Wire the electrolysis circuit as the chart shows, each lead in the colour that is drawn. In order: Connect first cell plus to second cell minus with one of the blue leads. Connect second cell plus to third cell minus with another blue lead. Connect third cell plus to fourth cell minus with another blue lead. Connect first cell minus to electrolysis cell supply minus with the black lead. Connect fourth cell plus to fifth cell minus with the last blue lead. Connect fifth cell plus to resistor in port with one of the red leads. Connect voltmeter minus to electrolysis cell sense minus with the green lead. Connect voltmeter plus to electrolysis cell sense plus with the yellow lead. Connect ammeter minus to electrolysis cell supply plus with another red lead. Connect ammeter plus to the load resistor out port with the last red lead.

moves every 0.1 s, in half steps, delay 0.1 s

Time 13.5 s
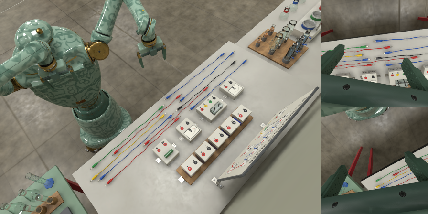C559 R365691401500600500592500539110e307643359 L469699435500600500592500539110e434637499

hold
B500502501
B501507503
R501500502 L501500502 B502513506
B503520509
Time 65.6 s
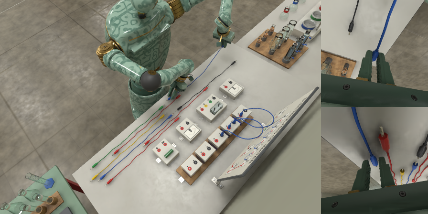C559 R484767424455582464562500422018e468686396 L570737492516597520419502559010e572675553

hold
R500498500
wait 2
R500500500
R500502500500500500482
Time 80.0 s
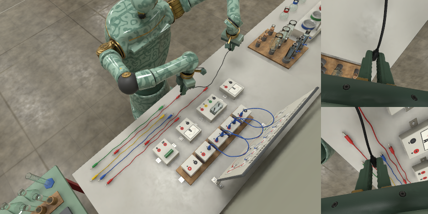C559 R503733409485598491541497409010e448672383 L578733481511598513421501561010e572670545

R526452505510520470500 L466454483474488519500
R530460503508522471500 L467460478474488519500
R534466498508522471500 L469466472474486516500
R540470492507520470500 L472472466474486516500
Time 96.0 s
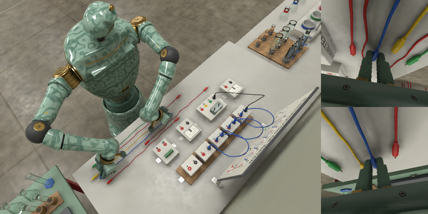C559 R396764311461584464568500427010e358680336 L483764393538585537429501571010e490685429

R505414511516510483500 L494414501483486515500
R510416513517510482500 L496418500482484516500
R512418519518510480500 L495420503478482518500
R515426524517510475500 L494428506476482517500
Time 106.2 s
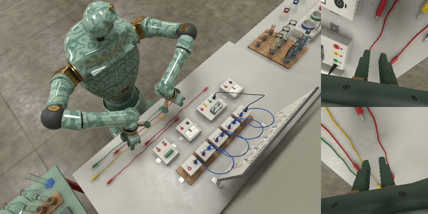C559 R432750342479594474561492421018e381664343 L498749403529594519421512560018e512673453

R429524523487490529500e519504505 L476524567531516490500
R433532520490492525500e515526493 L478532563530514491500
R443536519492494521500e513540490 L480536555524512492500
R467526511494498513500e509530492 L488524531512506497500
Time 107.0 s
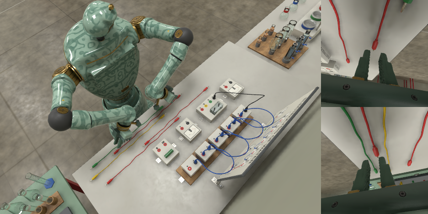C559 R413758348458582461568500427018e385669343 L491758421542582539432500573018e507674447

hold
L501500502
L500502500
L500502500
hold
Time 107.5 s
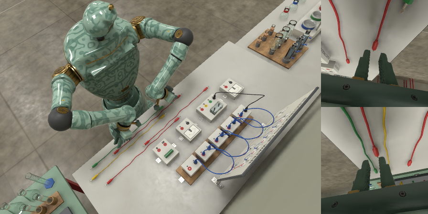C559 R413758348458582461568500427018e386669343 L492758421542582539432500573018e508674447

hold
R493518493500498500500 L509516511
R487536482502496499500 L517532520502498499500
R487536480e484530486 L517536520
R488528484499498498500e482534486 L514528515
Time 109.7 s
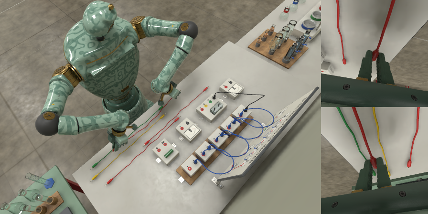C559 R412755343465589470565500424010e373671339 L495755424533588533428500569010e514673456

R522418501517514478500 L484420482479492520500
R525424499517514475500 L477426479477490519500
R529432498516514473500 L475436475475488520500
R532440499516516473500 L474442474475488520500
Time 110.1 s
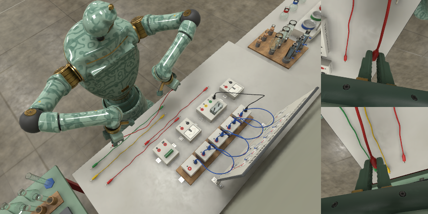C559 R417738343480597484557499418010e361665340 L491738420518596520423501564010e517666468

R536442497518516472500 L475444471475490520500
R537448496517516471500 L473450467474490519500
R539454495514516470500 L473456465472490520500
R545462493514514470500 L476462461472490520500
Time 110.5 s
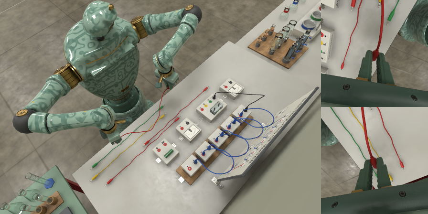C559 R425726342499600498546499411010e354665341 L486726413502600501418501558010e520665475

R550466490514514470500 L476468458471490518500
R553474486512516469500 L478476453470490516500
R553478483511516468500 L477482451470490516500
R558486483511516468500 L477488448470490516500
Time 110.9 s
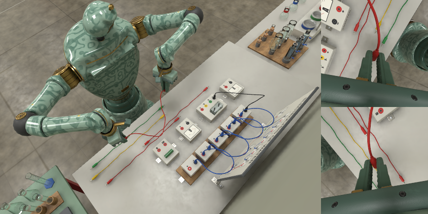C559 R436719339522597506535498406010e352669340 L481719403490597480414502550010e522669477

R559490482511516468500 L478492445470490516500
R563494480508516467500 L478496441470490516500
R566498478508516467500 L478500438469490514500
R574502475508516467500 L480506433469490514500
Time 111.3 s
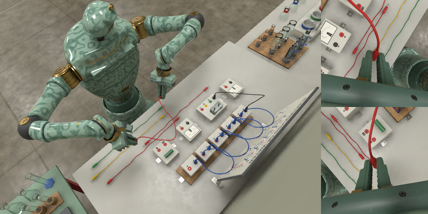C559 R450718335545589509523498403010e353675338 L477718391481589458410501543010e523676476

R581504471507516465500 L479512428469490514500
R592506466505516466500 L480520418469490514500
R599510462504516469500 L482528410471490513500
R602516460504514472500e564530498 L485536408474490511500
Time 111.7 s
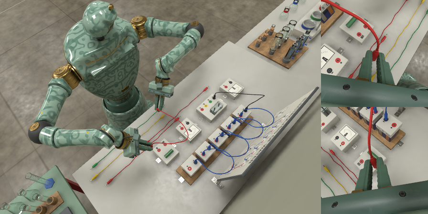C559 R468719328566575507511499401010e359682336 L473721374477575438406500535010e523686470

R602518460501512476500 L488542409477492509500
R602520460500510481500 L489548410481492507500
R601522461499510484500 L491550414484494505500
R591528465498508485500 L493554420486494504500
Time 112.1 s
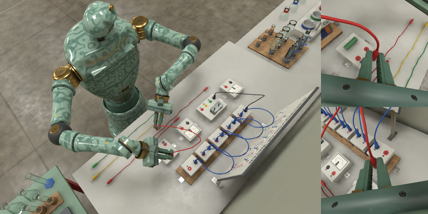C559 R490723319577563502503500400010e376689337 L471731354476564427404498529010e519699460

R579532468497508488500 L497554431489494505500
R554542476497506492500 L502556454492498503500
R527546486498502497500 L504552476
R510530496 L502532492
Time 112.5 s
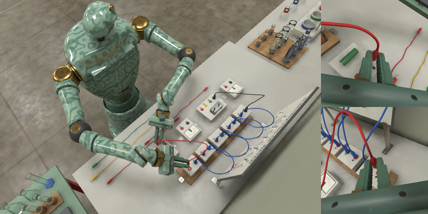C559 R505731313582558498498500400010e392697342 L471743342476558422404497527010e512710451

R502510499
L501500502
hold
hold
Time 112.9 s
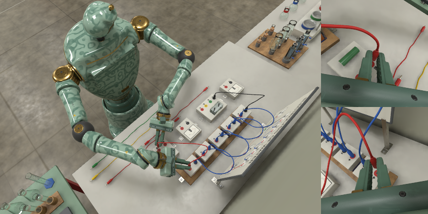C559 R505734312582557498498499400010e395699343 L471746341476558422404497527010e511712451

hold
hold
L499494494
L499490487
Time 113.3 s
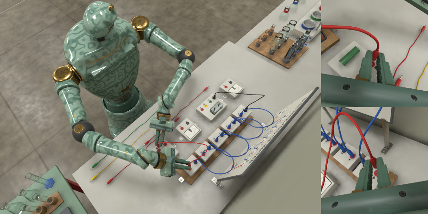C559 R505734312582558498498499400010e395699343 L471746341477558422404497527010e511712451

L498492489
hold
hold
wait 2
R498518504 L498520508
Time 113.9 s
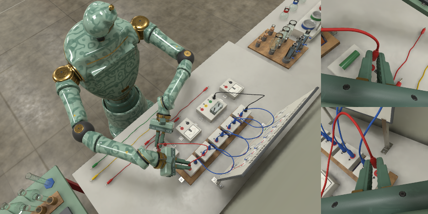C559 R505734312582558498498499400010e395699343 L471745339476558422404497527010e510712449

R495534508 L498538515
R499532506 L497534511
R502520503 L497520502
R505514504 L496514498
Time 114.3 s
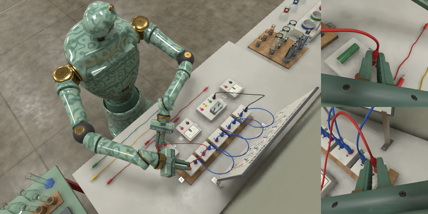C559 R505739313582558498498499400010e394702343 L471750341477558422404497527010e510715451

R504514502 L496514498
R501516502 L497516499
R498516501 L498518501
R498512501
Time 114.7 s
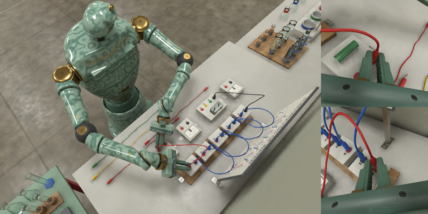C559 R506743313582558498499499400010e395704344 L470754340477558422404498527010e509717451

hold
R500510500501500502500
hold
L498504501
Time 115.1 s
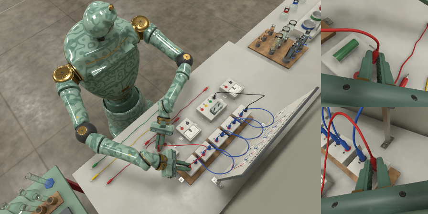C559 R506744313582557498498499400010e395705344 L470755340477557422404498527010e509718451

R498504501 L498506501
R498514501501500502500 L498514501503500501500
R500526500503500505500 L500524500506500501500
R500532500503500508500 L500532500
R500538500 L500536500508500502500
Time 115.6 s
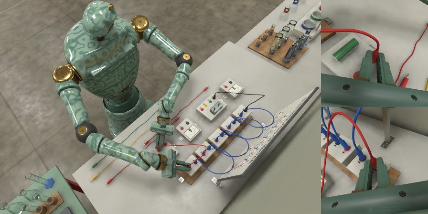C559 R506745313582557498498499400010e396706344 L470756340477557421404498527010e508719451

R500538500503500508500 L500536500510500501500
hold
hold
R498512501501498506500 L500512500506500499500
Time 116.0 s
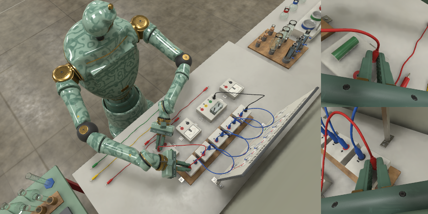C559 R506746313582557498498499400010e396707345 L470757340476557421404497527010e508720451

R498498501499498503500 L500500500502500499500
R498496501 L500496500
R499494503500500500500
hold
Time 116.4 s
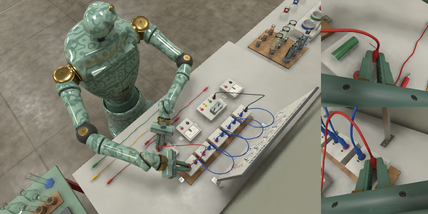C559 R506746313582557498498499400010e395706344 L470757340476558422404497527010e508720451

hold
R498496501 L498498501
R498498501500500500510 L498498501499498498510
R498498501500500500508 L498500501499500498508
L498500501500500500500
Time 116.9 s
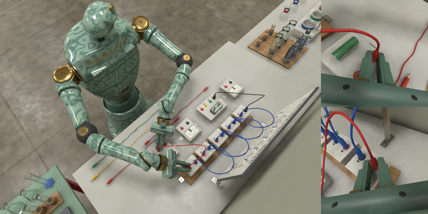C559 R506746313582557498498499400020e395706344 L470757340477558422404497526015e508719451

hold
R498498501 L502496503
R485478502 L505478516
R471458502 L506458529e524472520
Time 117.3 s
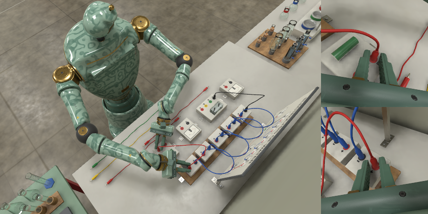C559 R506746313582557498498500400018e395706344 L470757340477558422404497526018e508719451

R460450504498498504500 L504454537505502497500
R452458506495496508500 L505462542512504493500
R440480509493492516500 L504478540517506489500
R428502514491490527500 L499492536522506486500
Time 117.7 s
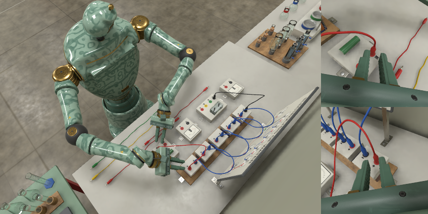C559 R498737314580559498499497400018e386699340 L472748347477561424404499528018e514712455

R425512516489488532500 L496500535526508484500
R425514516488488533500 L495502538527510483500
R425516516488486533500 L495506538529510482500
R424516514489486532500 L495506538529508482500
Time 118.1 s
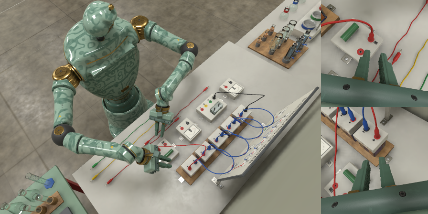C559 R482738317566575499509491401018e376691337 L471747355481576437406504534018e515702454

R424516514489488532500 L497506537529508482500
R424514514488488533500 L495504538529510482500
R422514515488488533500 L496504540529508482500
R422514515488486533500 L496506540529508482500
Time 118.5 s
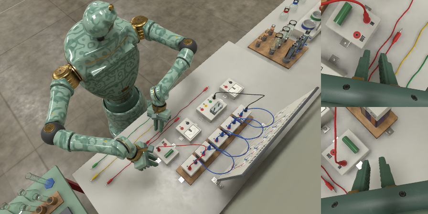C559 R466742319547588497520486403018e370685336 L470748363488589456410508542018e513692450

R421514513488486533500 L498506539529508482500
R421512513488488533500 L498504539529510482500
R419512513488488533500e480468505 L496504540529510482500
R419512513489488532500e483468506 L496504540528508480500
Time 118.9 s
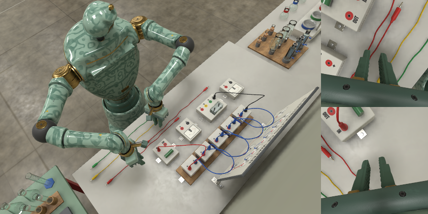C559 R449744322526596492533483407018e364679337 L469750371498597477414510550018e508684445

R419512513489488532500 L497504542528508480500
R419512513488488533500 L499502540529508482500
R417512514488486533500 L497500542529508482500
R416512512488488533500 L496500540527508483500
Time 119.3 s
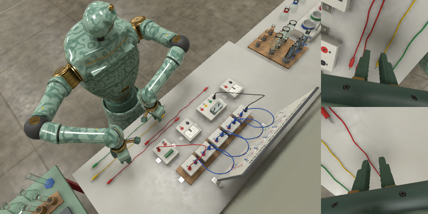C559 R431747325504599485545485412018e360673338 L468751380510599497419510558018e502678440

R413510512488488533500e483492503 L496502543529508482500
R413510512488488533500e476508499 L497500542529508482500
R412514514488488533500e478510499 L496500540527508483500
R414514513488488533500e481506500 L496502540526508484500
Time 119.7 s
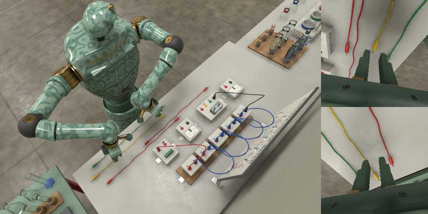C559 R413749328483595475556489418018e354672338 L467752389523596517424507565018e494673435

R416518512488488531500e484508501 L496508543526508484500
R420526512490490530500e490508499 L494516544526508484500
R431534510491492527500 L493526542524508485500
R444536509492492521500 L495532538519506488500
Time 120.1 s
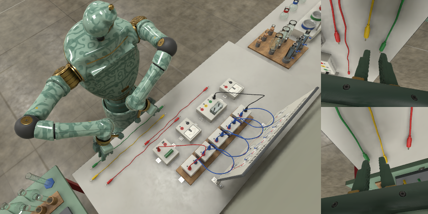C559 R395754330465587466565496424018e350673339 L466754398536587533430502571018e487672430

R468522506 L498522523510504494500
R489506505
hold
hold
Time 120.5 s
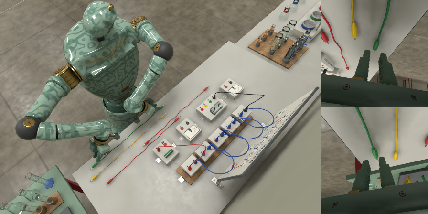C559 R387759332459582461568499427018e350675338 L465759403542582539432500573018e484675428

hold
hold
R491516489499498503500 L507518512499498498500
R482532478 L515534521
R481534477498498501500 L517536520
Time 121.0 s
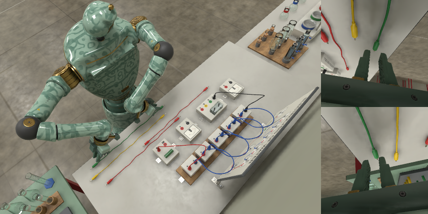C559 R387760331458582461568500427018e351675338 L466760404542582539432500573018e484676428

R484528482 L512528516
R488524489500498500500 L511524514
R490520492e487520498 L510520513
R492512495 L506512506
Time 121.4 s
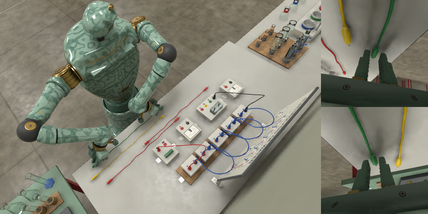C559 R383767327458582460569500428018e349679337 L469767408542582539431501573018e488680429

hold
L501504502
hold
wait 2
R502502499500500500482 L501502502500500500482
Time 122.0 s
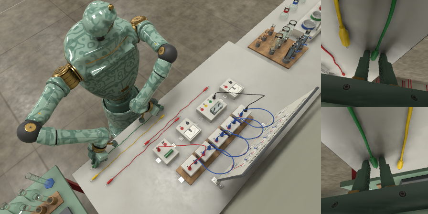C559 R382768326458582460569500428018e347681337 L470768408542582539431500573018e488681429

hold
R502502499
hold
R503496501501500497500 L504498500498500501500
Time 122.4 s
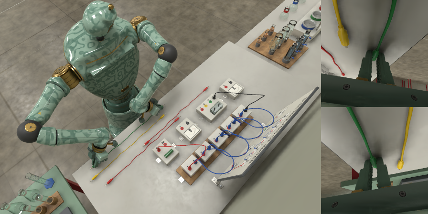C559 R382768326458581460569501428010e348681337 L470768408542582540431500573010e488681429

R508470502505502492500 L507472500494496506500
R516438507511504488500e458490512 L507440500487492510500
R520420509514506484500e450486514 L507422500485492514500
R520416509514508484500e459482514 L510418501484492517500
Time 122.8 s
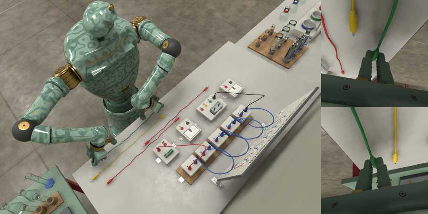C559 R385760327463586466568500426010e343680339 L471760408536586535429501570010e493676433

R526418512516508483500e472478512 L515420502484490517500e526472531
R537420517516508481500 L521422503482490516500e550462566
R552426527517510478500 L532428511477488519500e562468584
R570432537519510474500 L543434516475486520500e563476598
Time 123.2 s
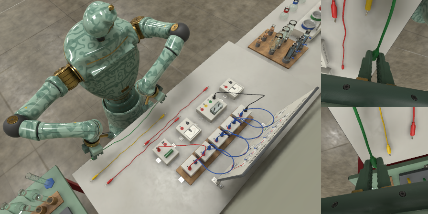C559 R392743330474594478563499422010e336675342 L476742408523594525424501565010e503666446

R578438543519510474500 L549440519475486520500
R580442542519510474500 L553444517474488519500
R584448544520510471500 L554448518474488519500
R589454549519510470500 L555452520471488518500
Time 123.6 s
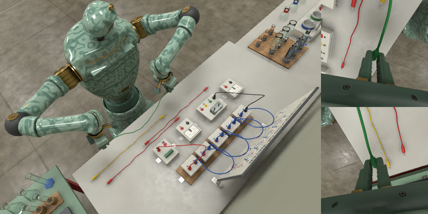C559 R409729338492599493556499417010e340672341 L487729412507600507417502556010e516662468

R594460553517510471500 L560460521471486518500
R598466555517510471500 L562468525473486517500
R599476557517510471500 L565476526473488514500
R599482557515510472500 L565480526473490514500
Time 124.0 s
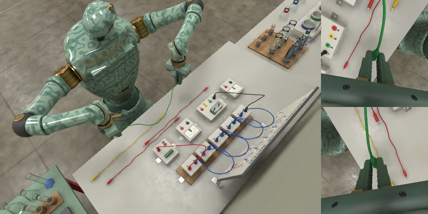C559 R429721350513599506550499413010e349671339 L501721417494599485412502547010e523667492

R599488557515510472500e555508494 L563486527475488513500
R600492558514510473500e553510495 L565490528474488511500
R600496558512508474500 L565494528474490511500
R600498558512508474500 L566498527476490510500
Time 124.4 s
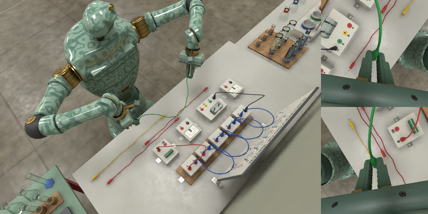C559 R451718362532594514543499410010e361673338 L516718423488593465408502539010e524675512

R599502557512510474500 L566500527476490510500
R597506558512508474500 L566502527476490510500
R599508557510508475500 L566506527477490509500
R598510555509508476500 L565508526479490508500
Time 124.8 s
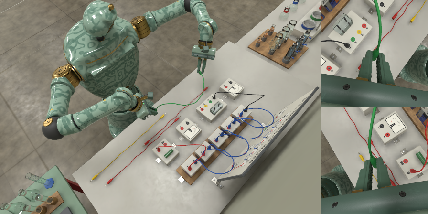C559 R472719374549585519537499407010e376678338 L531718429484584448405502531010e521683526

R596514553507508477500 L564510524479490508500
R596518553508508479500 L563514522481490507500
R596522553507506481500 L562518520483492506500
R595524551506506482500 L561520519483492506500
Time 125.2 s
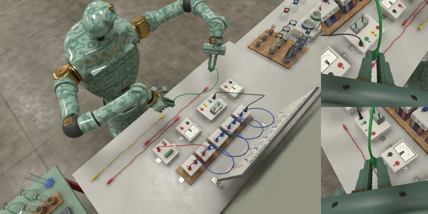C559 R493722386562575521532500405010e392684342 L545721434484574435403500524010e519688533

R593528548504506483500 L561524519484492505500
R593534548504506483500 L560528517486494504500
R592538546503506486500 L558532514488494503500
R591540545502506487500 L557534512490494504500
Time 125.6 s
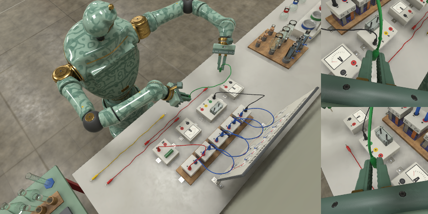C559 R513728396571567521528500404010e408692351 L559727439485566426402499519010e518691533

R591540545502504487500 L557534512490494504500
R588542544502504487500 L554534511490494504500
R583546538501504490500 L550538509489494502500
R571548531501504490500 L544540506491496501500e515508467
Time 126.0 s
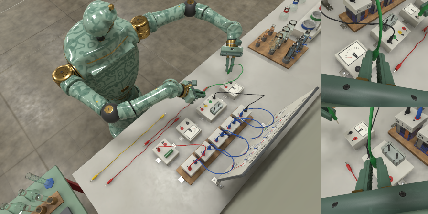C559 R533736405577561520526500403010e422701365 L571735441486560421401498515010e521693529

R546552517 L532546502496498500500e512512469
R521552503 L518546496498498501500e509516473
R505534497499502498500 L507530496
L499508498
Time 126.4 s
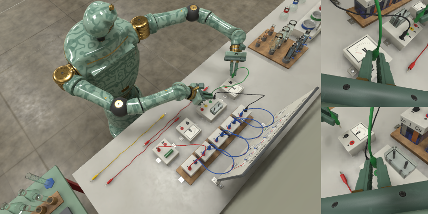C559 R542747408579558519524499403010e429708377 L577745441487557419401497514010e523696522

R498500501 L497498502
hold
hold
hold
